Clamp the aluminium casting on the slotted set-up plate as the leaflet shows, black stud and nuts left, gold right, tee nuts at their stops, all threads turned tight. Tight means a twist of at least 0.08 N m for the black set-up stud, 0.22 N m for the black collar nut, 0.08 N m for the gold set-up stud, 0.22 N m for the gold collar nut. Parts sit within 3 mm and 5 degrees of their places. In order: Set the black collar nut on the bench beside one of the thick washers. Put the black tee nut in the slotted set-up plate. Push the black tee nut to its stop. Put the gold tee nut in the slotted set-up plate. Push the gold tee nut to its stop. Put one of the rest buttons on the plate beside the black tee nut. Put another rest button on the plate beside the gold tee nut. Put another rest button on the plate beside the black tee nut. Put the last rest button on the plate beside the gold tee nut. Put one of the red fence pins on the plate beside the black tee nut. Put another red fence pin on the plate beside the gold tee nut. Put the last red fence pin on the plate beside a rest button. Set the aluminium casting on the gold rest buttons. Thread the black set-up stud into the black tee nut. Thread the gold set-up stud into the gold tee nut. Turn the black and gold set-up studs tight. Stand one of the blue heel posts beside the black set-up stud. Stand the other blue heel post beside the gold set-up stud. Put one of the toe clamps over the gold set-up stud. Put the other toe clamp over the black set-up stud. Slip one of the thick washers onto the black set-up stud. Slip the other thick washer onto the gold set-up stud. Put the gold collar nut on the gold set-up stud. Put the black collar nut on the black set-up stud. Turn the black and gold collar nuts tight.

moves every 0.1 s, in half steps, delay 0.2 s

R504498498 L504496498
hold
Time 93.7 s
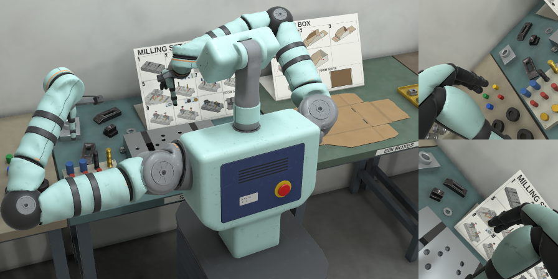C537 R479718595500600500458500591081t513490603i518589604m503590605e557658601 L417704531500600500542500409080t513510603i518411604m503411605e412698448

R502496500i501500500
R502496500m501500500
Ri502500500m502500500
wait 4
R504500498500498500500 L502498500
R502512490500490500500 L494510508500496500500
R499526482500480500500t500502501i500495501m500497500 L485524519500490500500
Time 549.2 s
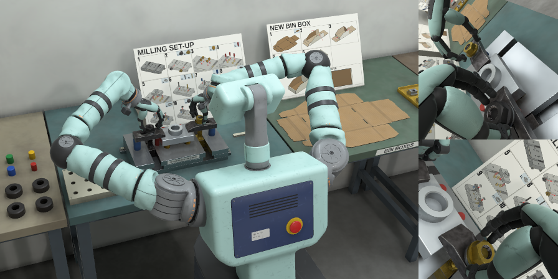C537 R503752614500600501443499582039t512514604i520565605m506565606e589691601 L464752599501600500409500458036t512485605i520436605m506436605e416721525

hold
R500498500500502500500
R498498502498504500500
R500498500498504500500
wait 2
R504498500500490500500
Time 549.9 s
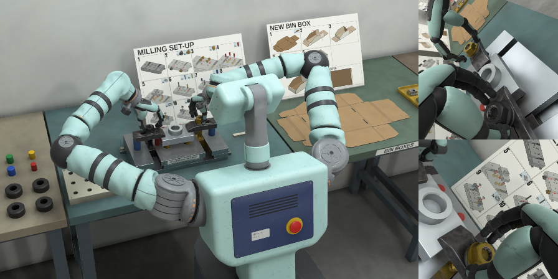C537 R502752614500600500445500584039t512514604i520565605m506565606e589691601 L463752599501600500409500458036t512485605i520436605m506436605e416721525

R506498500500482500500
R508498500502478500500
R506496500502480500500
R504496500500488502500
hold
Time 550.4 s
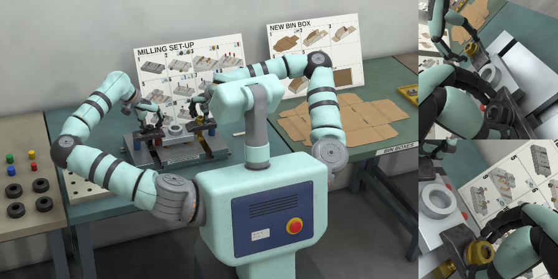C537 R503752614500600501435500576039t512514604i520565605m506565606e591692602 L464752599501600500409500458036t512485605i520436605m506436605e416721525

R502498498
Rt500503500i500498500m500496499
Rt500505500i500496500m500494499
Ri500496500
Rt500504500i500496500m500495500
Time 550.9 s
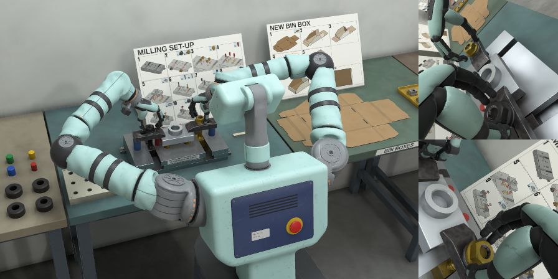C537 R503752614500600501432499573036t513515604i520564605m506563605e593693603 L464752599501600500409500458036t512485605i520436605m506436605e416721525

Rt500504500i500496500m500496500
Ri500496500m500496500
Rt500504500i500496500m500501500
Rt500499500i500496500
Ri500498500
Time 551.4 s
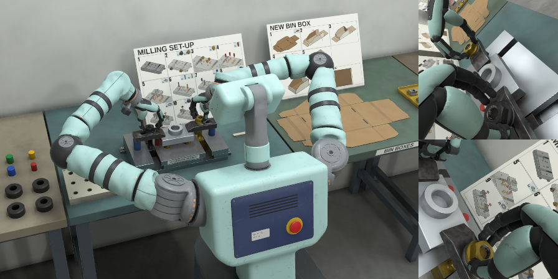C537 R503752614500600501432499574026t513520605i520558605m506558605e593693603 L464752599501600500409500458036t512485605i520436605m506436605e416721525

Rt501510498i499496499m500495499
Rt502519495i499493498m499490497
Rt501513497i499495498m500493498
Rt501514496i499494498m500492497
Rt502516495i499493498m500490496
Rt502518494i499492498m499489496
hold
Rt502519494
R504498500500502500500t503522492i498491497m500487495
R504498500500512500500t503525491i498490497m500485494
R502500500498524498500
R502500500498530498500
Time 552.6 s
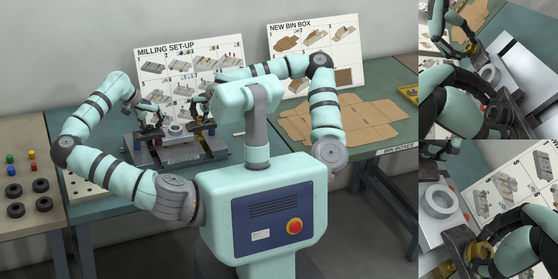C537 R503752614499600501432499574022t512522604i520554605m505559605e593693603 L463752599501600500409500458036t512485605i520436605m506436605e416721525

R502502500500530500500t505525491i498491497
R502502500500530500500
R504500500500528500500t509525491
R504500502498518500500
hold
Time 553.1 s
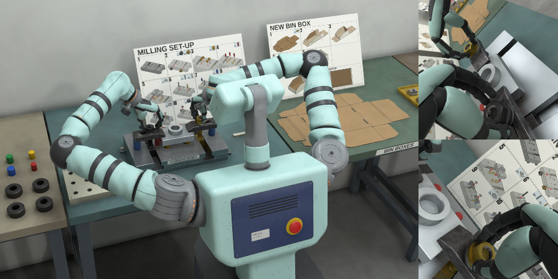C537 R502752614500600501452499588021t507522604i520553604m506559605e587690601 L463752599501600500409500458036t512485605i520436605m506436605e416721525

Rt512525491
hold
Rt513526490
hold
R502498500500500500500
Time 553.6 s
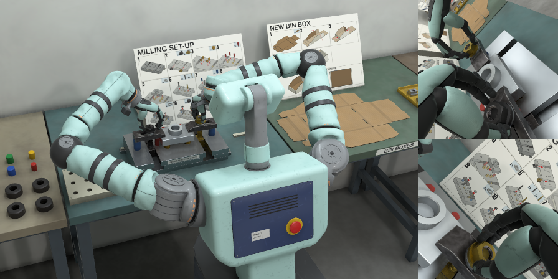C537 R502752614500600501458499591021t507522604i520553604m507559605e585690600 L463752599501600500409500458036t512485605i520436605m506436605e416721525

Rt513526490m498484493
hold
hold
R502498500500500500500t514526490
hold
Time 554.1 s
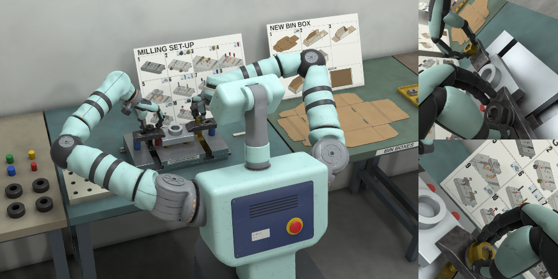C537 R502752614499600501457499590021t508522604i520553604m506559605e586690600 L464752599501600500409500458036t512485605i520436605m506436605e416721525

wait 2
Rt512525491m498485494
Rt507513497i499496499m499492498
Rt499500500i500501500m501500500
Rt500499500m501501500
Rt500499500i500502500m501502500
R502498498t501499500i500502500m500503500
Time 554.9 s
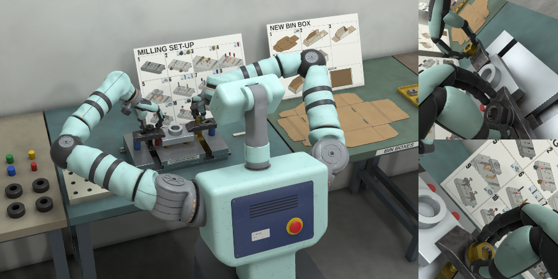C537 R502752614499600501457499590024t509520604i520554605m506559605e586690600 L464752599500600500409500458036t512485605i520436605m506436605e416721525

Rt501498500i500503500m500504500
Rt502493500i500507501m499506500
Rt503493500i500507501m499504500
Rt502496500i500506500m499501500
Rt501500500
Rt501501500
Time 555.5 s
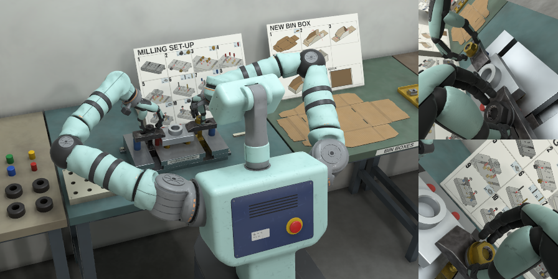C537 R502752614500600501457499590037t511514604i520561605m506565605e585690600 L463752599501600500409500458036t512485605i520436605m506436605e416721525

hold
hold
R504480500498504500500 L502496500500480500500t500501500i500499500m500499500
R506462500498506498500 L502496500500456500500
R508434498 L502496498500432502500
R516416495502502500500 L502496496500414502500
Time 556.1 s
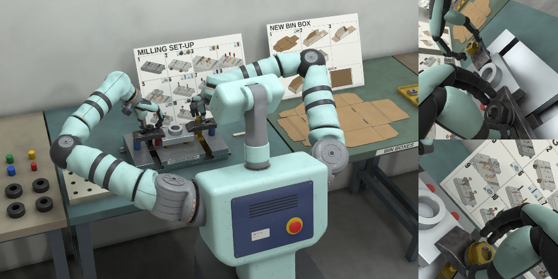C537 R502751614500600500459500591038t513514604i521564605m505565605e586689600 L463752599501600499412500452036t512485605i520436605m506436605e415721524

R544424490502506500500 L502496496502406500500
R573446485500510500500 L502496498502404500500
R593470482500510500500 L502496500500404500500
R601490482500512500500 L502496500500404500500
R601500482498514500500 L502496500500404500500
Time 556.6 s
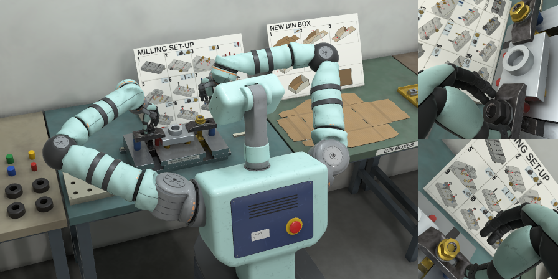C537 R511733612500600501463499593038t513514604i521564605m505565605e595681594 L463752599500600500472500404038t512486605i520435605m506435605e415714516

R601500480498514498500 L500496498500406500500
R603500478500514498500 L500496498500424502500
R603502478500514498500 L500496496500444502500t501497500i500503500m500503500
R601502478500514498500e587538481 L502496496500470502500t501494500i500505500m500505500
R595500480498512498500e581546481 L502496498500490500500i500505500m500505500
